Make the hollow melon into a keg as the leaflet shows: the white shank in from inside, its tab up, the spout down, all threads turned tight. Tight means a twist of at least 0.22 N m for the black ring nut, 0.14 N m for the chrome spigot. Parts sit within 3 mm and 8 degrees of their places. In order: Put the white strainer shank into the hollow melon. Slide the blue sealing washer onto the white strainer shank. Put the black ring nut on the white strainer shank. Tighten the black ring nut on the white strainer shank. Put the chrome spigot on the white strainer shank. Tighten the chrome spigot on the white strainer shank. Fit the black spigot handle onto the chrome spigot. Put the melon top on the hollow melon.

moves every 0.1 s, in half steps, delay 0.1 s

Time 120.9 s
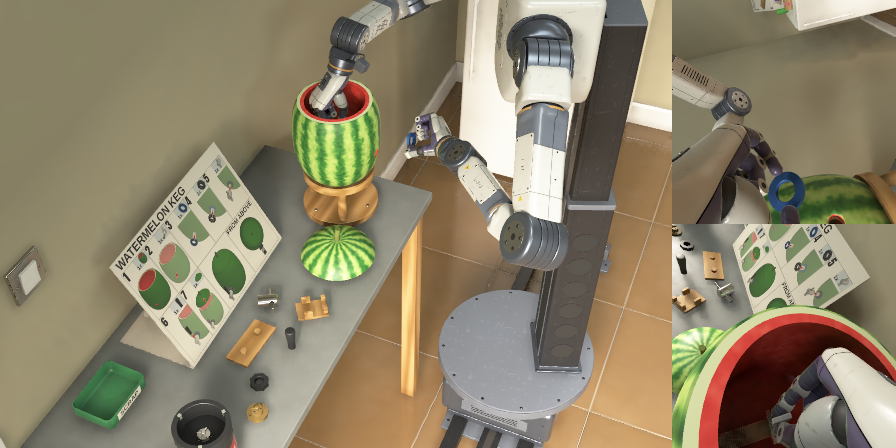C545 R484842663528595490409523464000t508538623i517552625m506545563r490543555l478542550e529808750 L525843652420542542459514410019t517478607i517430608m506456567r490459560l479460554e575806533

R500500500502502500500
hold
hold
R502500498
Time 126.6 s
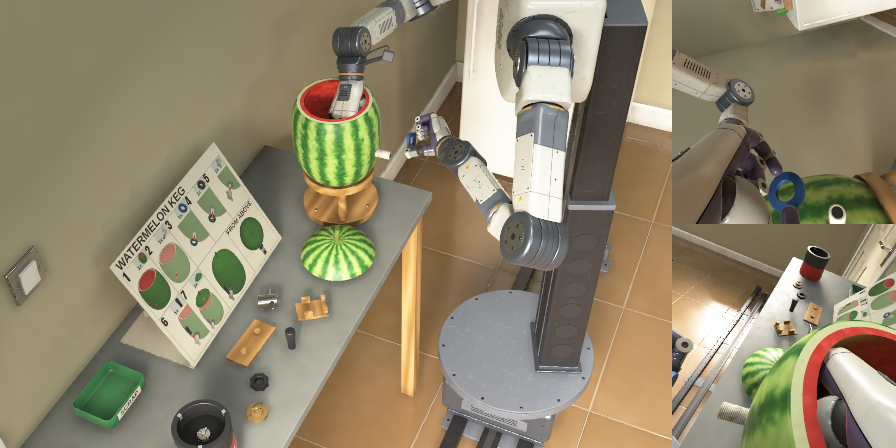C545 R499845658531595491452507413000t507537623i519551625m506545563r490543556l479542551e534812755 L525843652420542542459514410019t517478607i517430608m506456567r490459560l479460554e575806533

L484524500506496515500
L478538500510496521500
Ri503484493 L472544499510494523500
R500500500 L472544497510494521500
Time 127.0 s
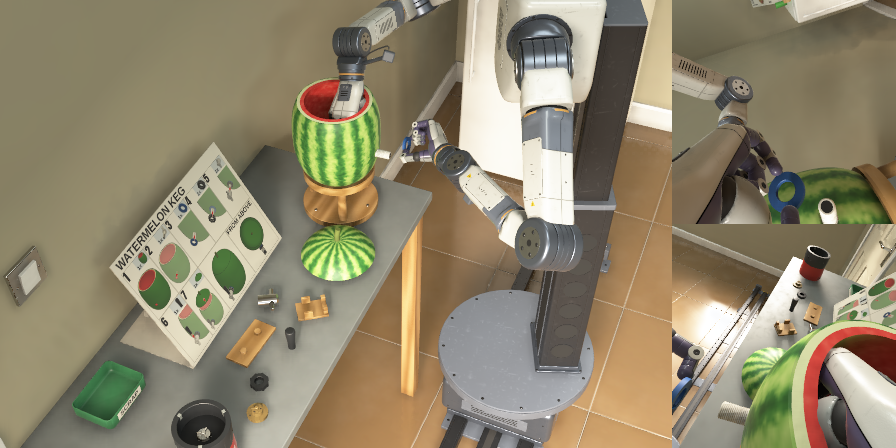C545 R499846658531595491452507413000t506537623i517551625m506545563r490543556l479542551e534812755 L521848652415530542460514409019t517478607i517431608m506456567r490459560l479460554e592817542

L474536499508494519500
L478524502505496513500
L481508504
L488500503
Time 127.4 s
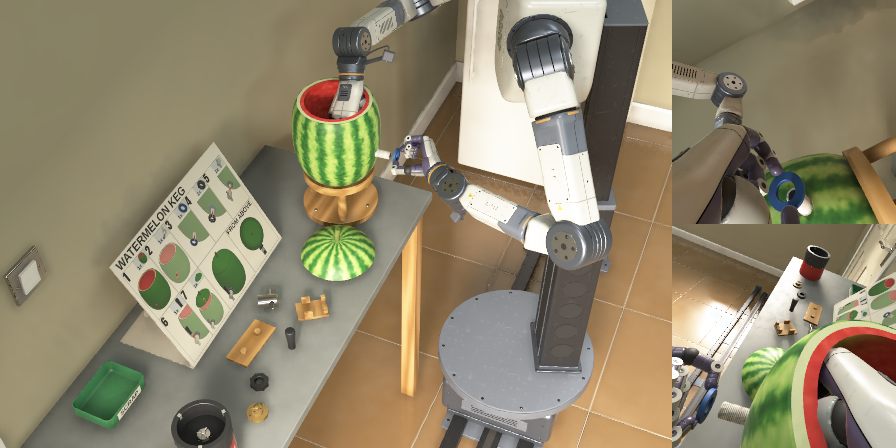C545 R499845658531595491452507413000t506537623i518551625m506545563r490543556l479542551e534812755 L516854652410518541461514409019t517478607i517431608m506456567r490459560l479460554e601825551

L496500502
hold
hold
hold
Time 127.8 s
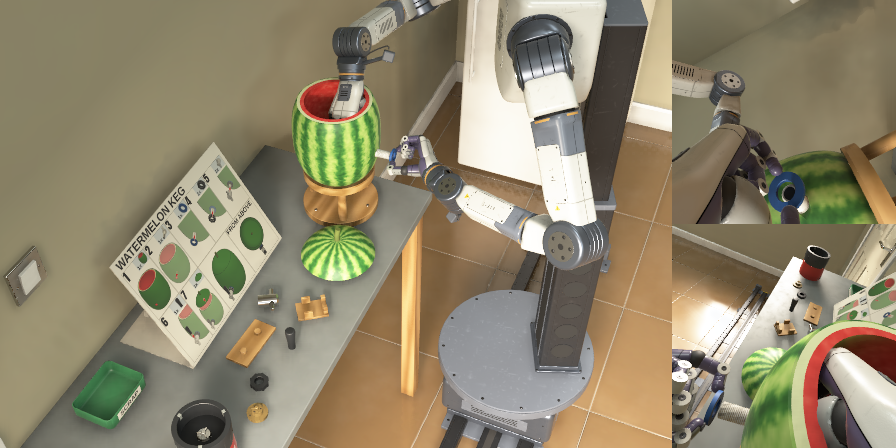C545 R499845658531595491452508413000t506537623i518551625m506545563r490543556l479542551e534812755 L514854652410518541462514409019t517478607i517431608m506456567r490459560l479460554e600825551

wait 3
L500500502
L496500504
L492502503
L490502503
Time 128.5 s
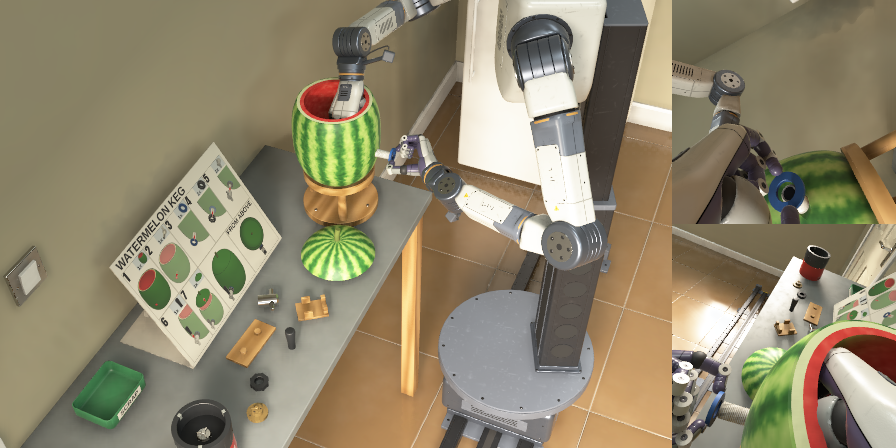C545 R499845658531595491452508413000t506537623i518551625m506545563r490543556l479542551e534812755 L513854653410518541462514409019t517478607i517431608m506456567r490459560l479460554e599826552

L492500503
L492500503
L490500503
L489500505
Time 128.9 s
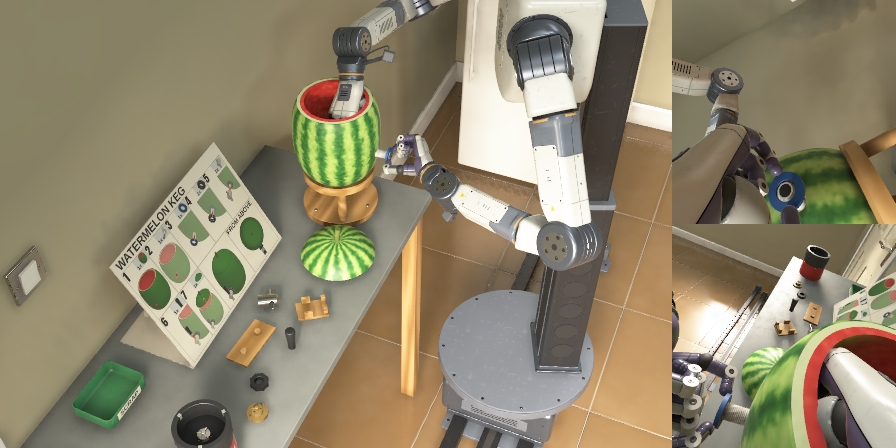C545 R499845658531595491452508413000t506537623i518551625m506545563r490543556l479542551e534812755 L511854654410518541462514409019t517478607i517431608m506456567r490459560l479460554e597827552

L491500505
L492500503
L492500503
L491500505
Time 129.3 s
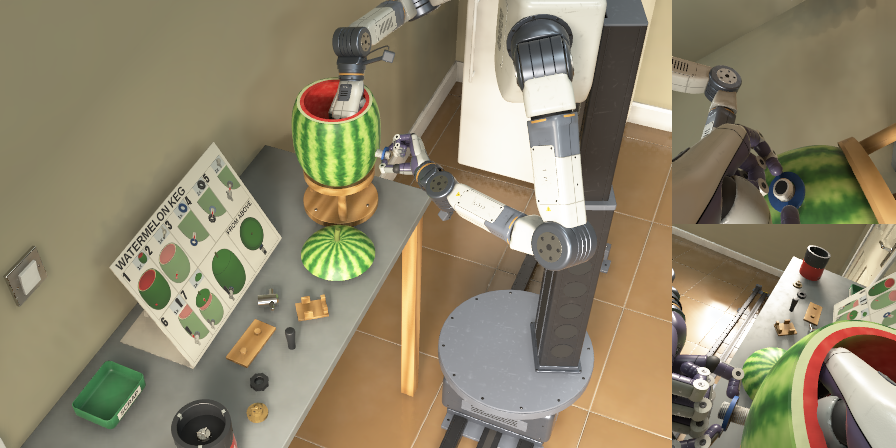C545 R499845658531595491452508413000t506537623i518551625m506545563r490543556l479542551e534812755 L510854654410518541462514409019t517478607i517431608m506456567r490459560l479460554e594827552

L489500505
L490500503
Ri502485494 L492500503
L491500505
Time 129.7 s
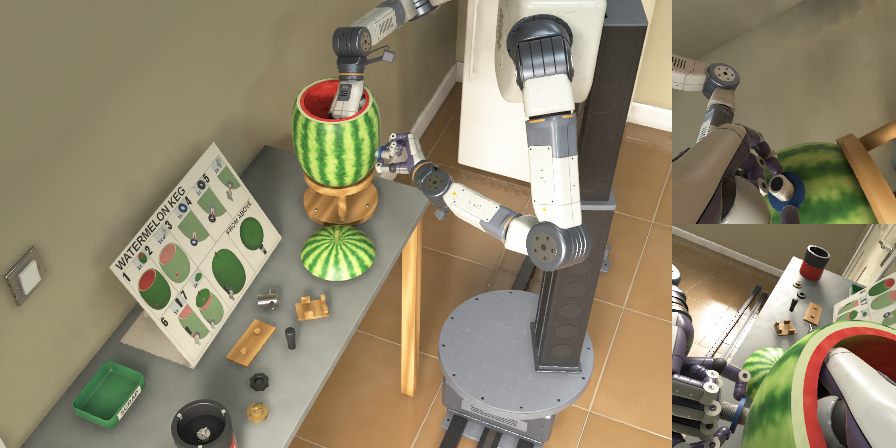C545 R499845658531595491452507413000t506537623i518551625m506545563r490543556l479542551e534812755 L507854655410518541462514409020t517478607i517431608m506456567r490459560l479460554e592828553

L494500503
L498500502
hold
hold
Lt499499499i500502499
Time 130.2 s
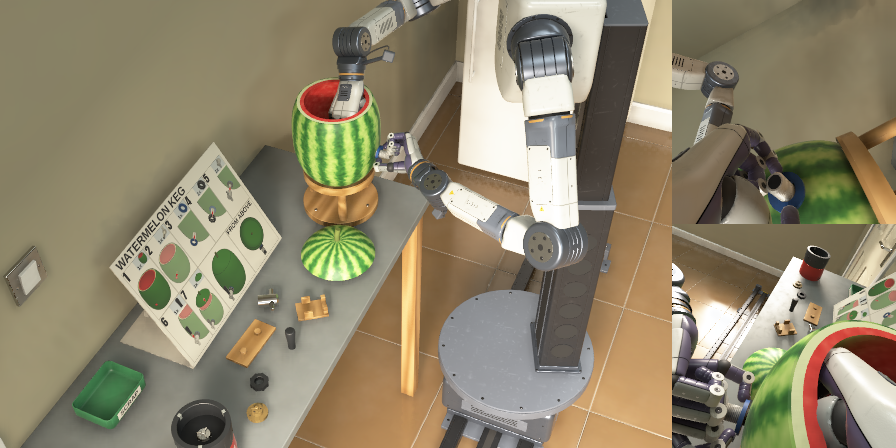C545 R499845658531595491452507413000t506537623i518551625m506545563r490543556l479542551e534812755 L507854656410518541462514409020t517478607i517431608m506456567r490459560l479460554e591828553

Lt499500500i500501500
Lt500502500i500498500
Lt500505500i500495500
Lt499507500i499492500m500500502r500500502l500500501
Lt499504500m500501504r500501503l500501502
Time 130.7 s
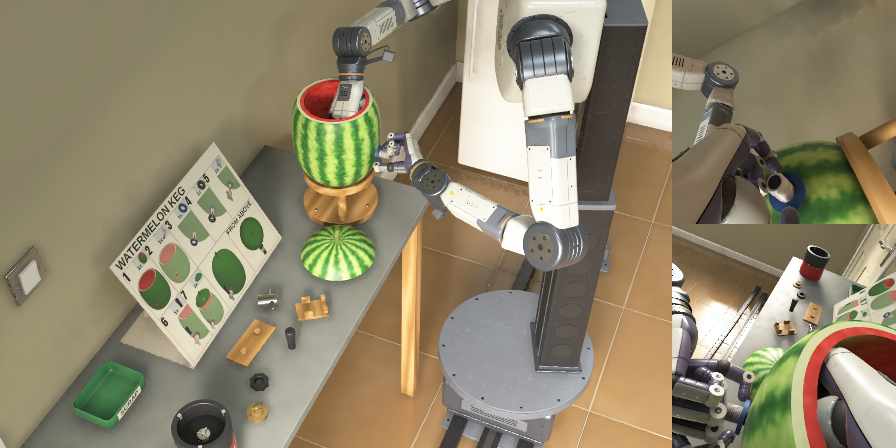C545 R499845658531595491452507413000t506537623i518551625m506545563r490543556l479542551e534812755 L507854656410518541461514409026t516482607i517426608m506456567r490459560l479460554e591828553

Lt500501500m500502505r500501505l501502503
Lm500501506r500501503l501501503
Lm500500505r500500502
Lm500499505r500500502
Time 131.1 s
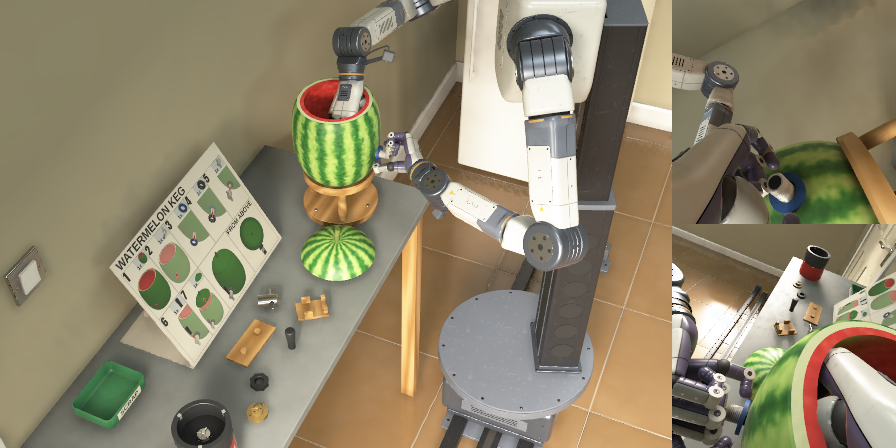C545 R499845658531595491452507413000t506537623i518551625m506545563r490543556l479542551e534812755 L507854656410518541461514409028t516483607i516423608m506458574r490460564l479461558e591828553

L511500495m500498504l500500501
L530500487l500500501
L552500479l500500501
L569500471m500500498
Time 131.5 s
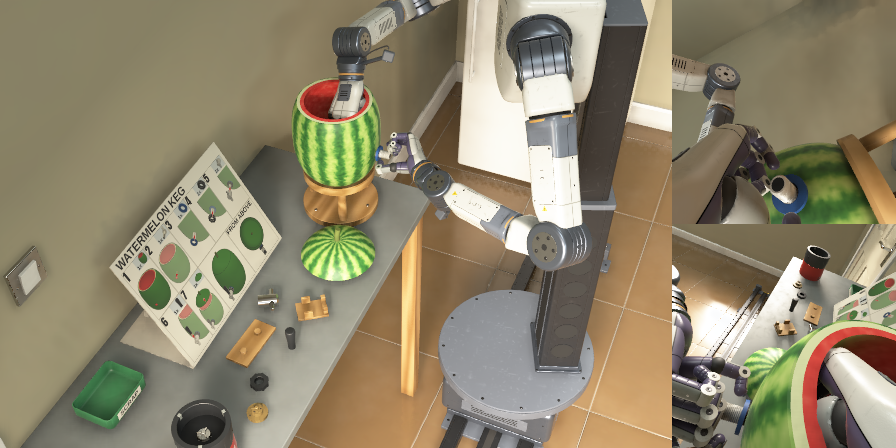C545 R499845658531595491452507413000t506537623i518551625m506545563r490543556l479542551e534812755 L511854654410518541461514409029t516483607i516423608m506456578r490460566l479461559e598826552

L567500471m500501497
L552500479
L532500487
L513500495
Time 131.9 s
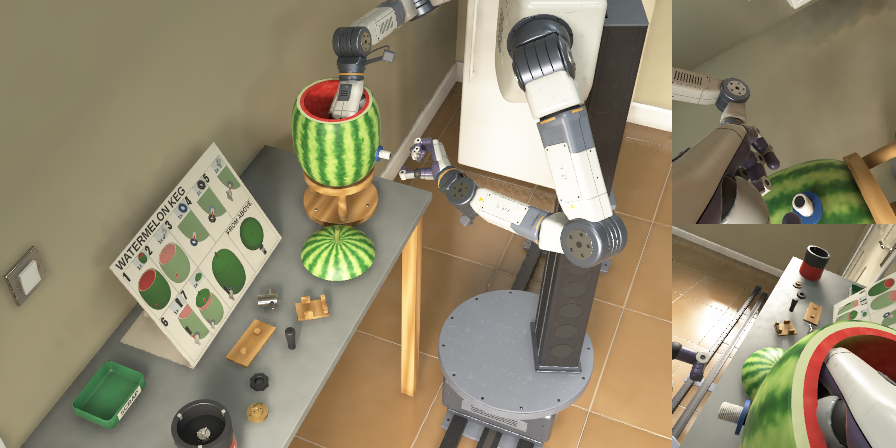C545 R499845658531595491452507413000t506537623i518551625m506545563r490543556l479542551e534812755 L524854649410518541462514409029t516483607i516423608m506457575r490460566l479461559e611821550

L502500498
hold
L500500500
Lt500500501i500499502
Lt501504508i499494510
Lt501514515i498483516
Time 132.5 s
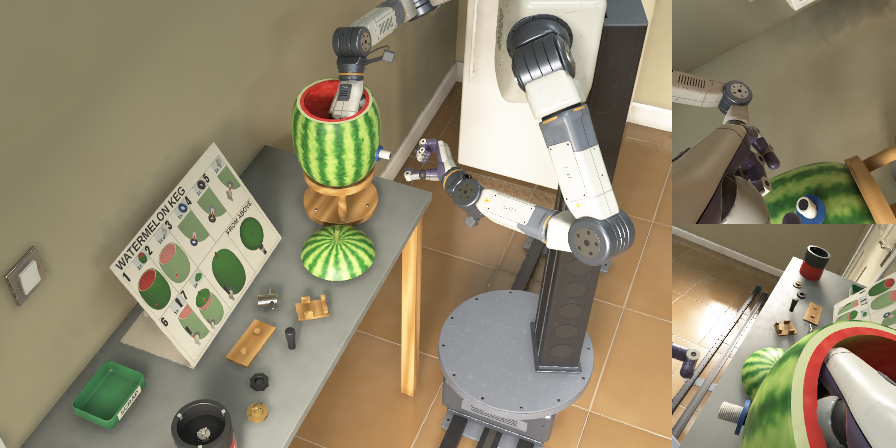C545 R499845658531595491452507413000t506537623i518551625m506545563r490543556l479542551e534812755 L524854648410518541462514409030t517484609i516420612m506457575r490460566l479461559e611821550

Lt498523515i499478513
Lt499524508i501483506
Lt499515502i501492501
Lt500507499i501495499
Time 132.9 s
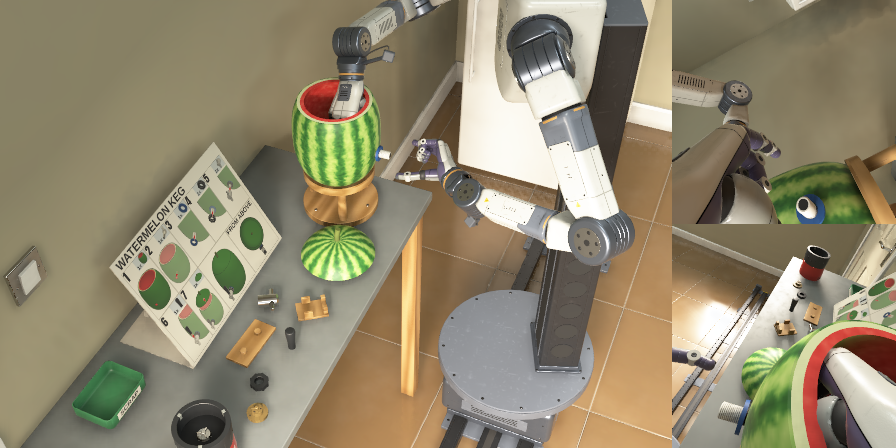C545 R499845658531595491452507413000t506537623i518551625m506545563r490543556l479542551e534812755 L524854648410518541462514409069t516511623i515397624m506457575r490460566l479461559e611821550

Lt499502499
hold
L501502490501496494500t500489501i500511501
L499506470501490486500t500483501i500512501
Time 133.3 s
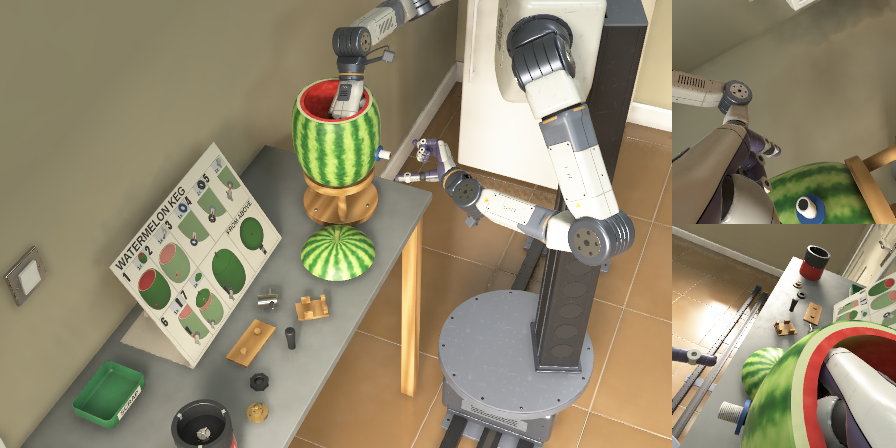C545 R499845658531595491452507413000t506537623i518551625m506545563r490543556l479542551e534812755 L524854647410519539463515408067t515510623i515398625m506457575r490460566l479461559e612820550

L496512445503480476500t500484501i500512500
L488518420504472466500t500487500i500510499
L480522405508464461500t500487500i500511500
L469524398510460459500t500493500i500512500
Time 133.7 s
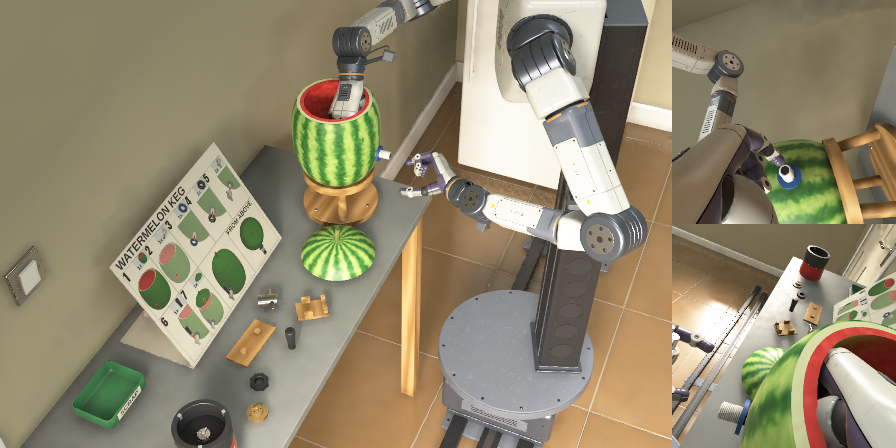C545 R499845658531595491452507413000t506537623i518551625m506545563r490543556l479542551e534812755 L522859631411539524485524404039t515490624i515415625m506457575r490460566l479461559e617813546

L463524397512456459500t500495500i500506500
L459522397514454463500t500497500i500504500
L455518397518454466500
L453516396520452468500t500501500
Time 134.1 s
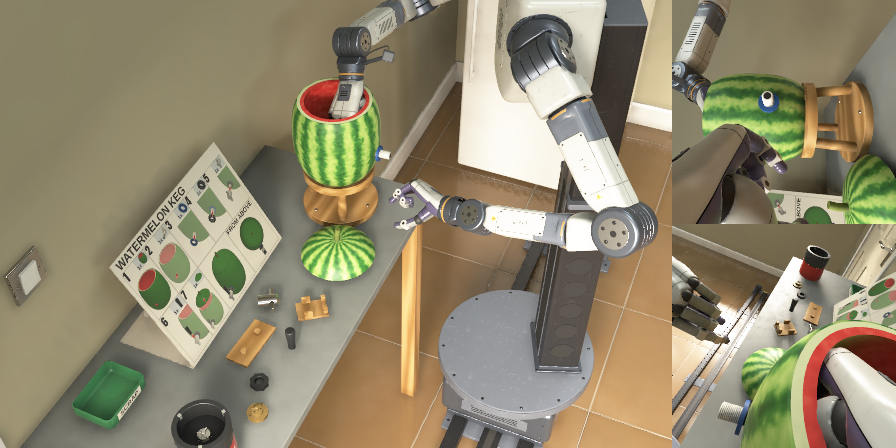C545 R499845658531595491452507413000t506537623i518551625m506545563r490543556l479542551e534812755 L514864608422562502524534409030t515484624i515422625m506457575r490460566l479461559e619809543

L451514398521450470500t500496500i500506500m500500498r500500499l500500499
L448512400523450472500t500501500i499500500m500500499r500499500l501500500
L446510402523450474500t500495500i500504500r500500499
L444508403524450478500t499500500i500498500m500500501r500500501l500500501
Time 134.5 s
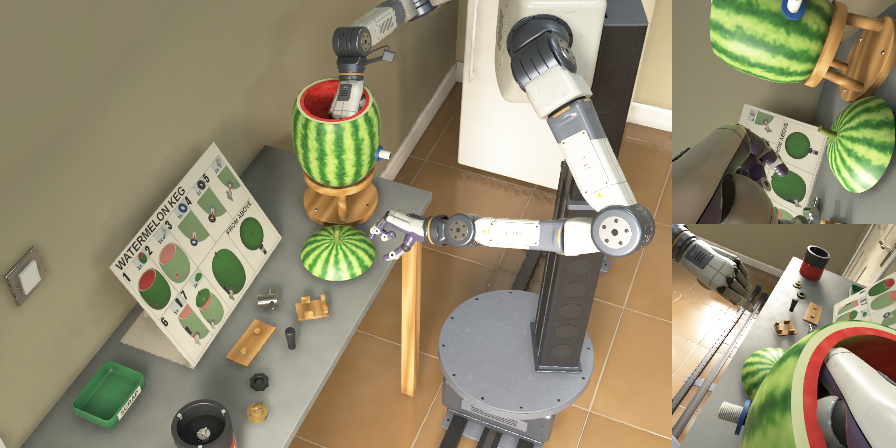C545 R499845658531595491452507413000t506537623i518551625m506545563r490543556l479542551e534812755 L504867586438578489561538431028t515483624i515425625m506457573r490460566l479461559e616809542

L444506407526448481500
L441506411526448483500t500501500
L441506417528448485500
L440504419530448487500
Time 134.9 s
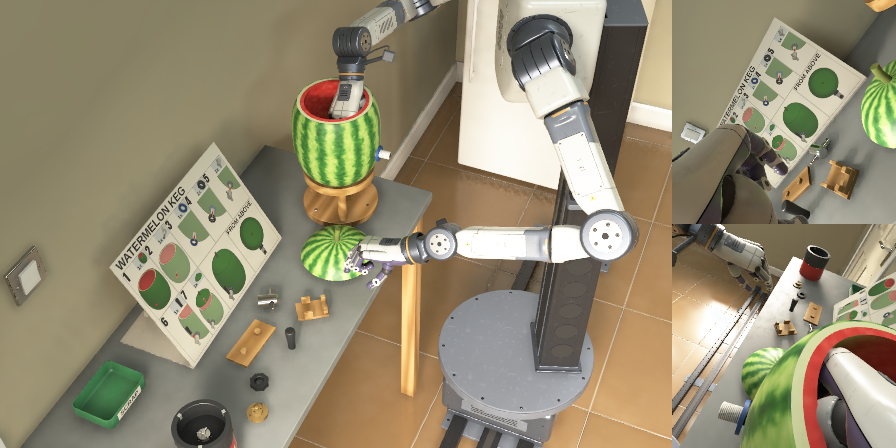C545 R499845658531595491452508413000t506537623i518551625m506545563r490543556l479542551e534812755 L490870565456589487588539473028t515483624i515424625m506457574r490460566l478461560e610814543

L440504421529448489500e458538520
L440504425529448491500e451542525
L439504431529448493500e446550534
L439504435529448495500e439552542
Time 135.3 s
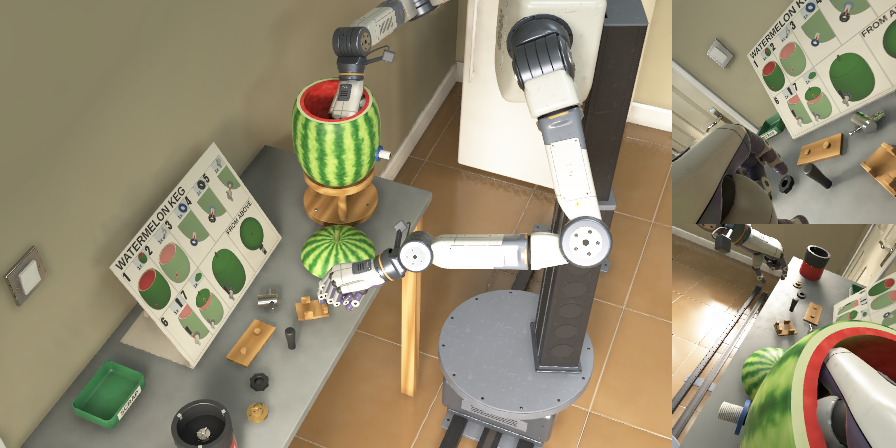C545 R499845658531595491452508413000t506537623i518551625m506545563r490543556l479542551e534812755 L479871551466594492593535511028t515483624i515424625m506457574r490460566l478461560e600822548

L436504439530448497500
L436504441530448497500
L438506445530448499500
L437508449528448501500
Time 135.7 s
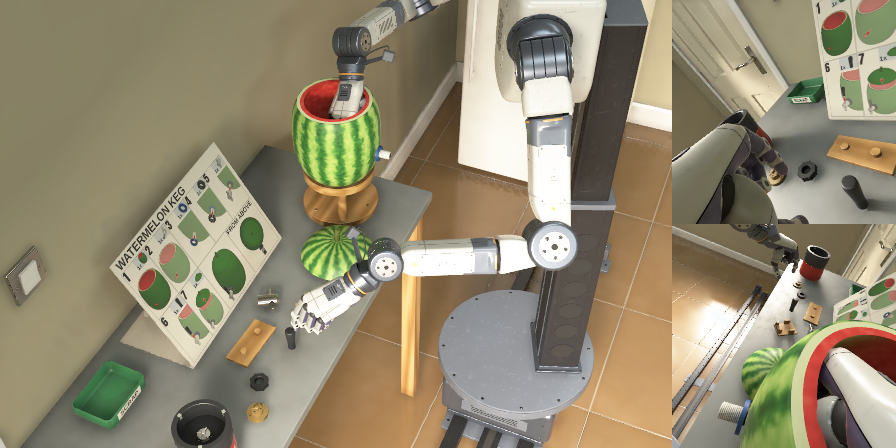C545 R499845658531595491452508413000t506537623i518551625m506545563r490543556l479542551e534812755 L464872537469595503579524556028t515483624i515424625m506457574r490460566l478461560e584831557

L434508455528448501500
L432510459530448503500
L431516464530448503500
L427522470528448503500
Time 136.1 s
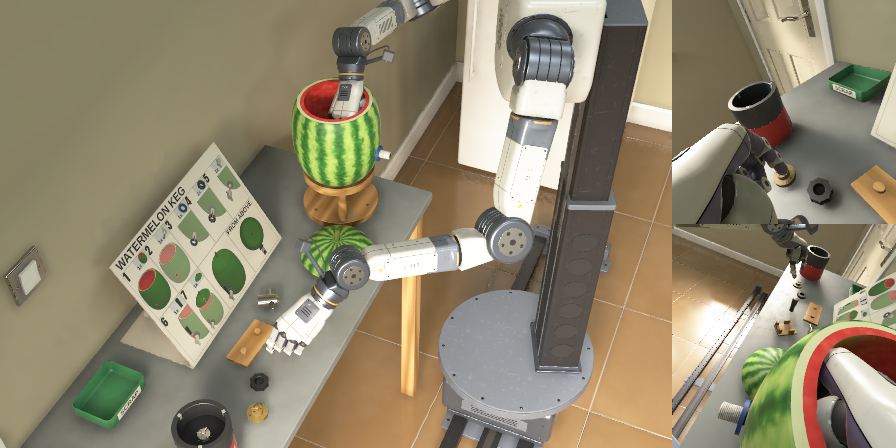C545 R499845658531595491452508412000t506537623i518551625m506545563r490543556l479542551e534812755 L452874530465593512555510583028t515483624i515424625m506457574r490460566l478461560e562834569

L436542479522456502500
L459574490512472501500
L483582494506486501500
L496566498
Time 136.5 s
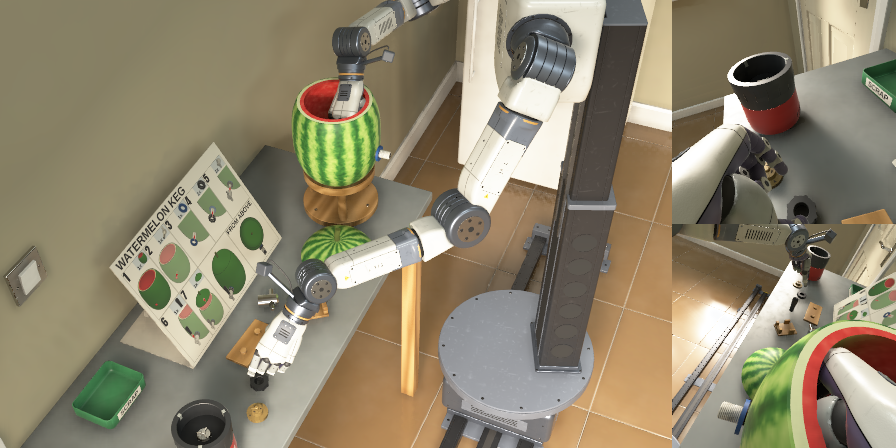C545 R499845658531595491452508413000t506537623i518551625m506545563r490543556l479542551e534812755 L442889527461591515534499594028t515483624i515424625m506457574r490460566l478461560e545830575

L500540500498500502500
L500518502
hold
hold
